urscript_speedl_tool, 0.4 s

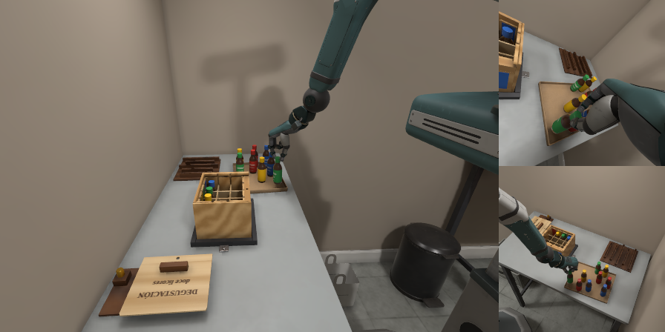R 99 321 771, 0 100 0, -74 0 68, 5, tips 15 33 125, 15 62 125, 7 44 68. Base. Camera 1254, 0 42 91, 100 1 0

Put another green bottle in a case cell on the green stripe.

speedl(in_tool([0.151, 0.012, -0.164, 0.00, -0.01, -0.28]), a=5)
rq_move(255)
set_thumb([0.000, 0.000, 0.000])
set_index([0.000, 0.000, 0.000])
set_middle([0.000, 0.000, 0.000])
set_base([0.000, 0.000, 0.000])
